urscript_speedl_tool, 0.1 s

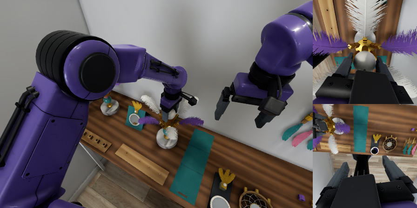R 220 294 227, 0 100 0, 97 0 -25, 94. L 63 504 409, 0 100 0, 66 0 75, 63. Base. Camera 741, 0 73 69, 100 0 0

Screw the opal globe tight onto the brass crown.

speedl(in_tool([0.000, 0.000, 0.000, 0.00, 0.00, 0.00]), a=5) # right
rq_move(0) # right
speedl(in_tool([0.003, -0.002, 0.000, 0.00, 0.00, 0.03]), a=5) # left
rq_move(121) # left
set_base([0.000, 0.000, 0.00])
